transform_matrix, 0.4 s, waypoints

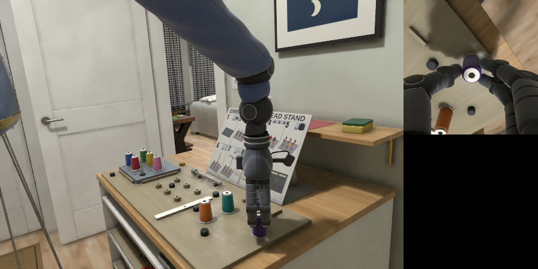R 721 -566 67, -1 0 -100, -60 -80 0, 27, tips 0 -26 177, 15 24 178, -15 23 178. Camera 344 -1099 422, 40 89 -21, 90 -42 -8
matrix: 0.799 -0.601 -0.006 0.721 -0.601 -0.799 0.005 -0.566 -0.008 0.000 -1.000 0.067; gripper: 0.027; thumb: 0.000 -0.026 0.177; index: 0.015 0.024 0.178; middle: -0.015 0.023 0.178

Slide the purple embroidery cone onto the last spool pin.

matrix: 0.799 -0.601 -0.006 0.722 -0.601 -0.799 0.005 -0.566 -0.007 0.000 -1.000 0.069; gripper: 0.010; thumb: 0.000 -0.014 0.173; index: 0.015 0.017 0.175; middle: -0.015 0.016 0.175
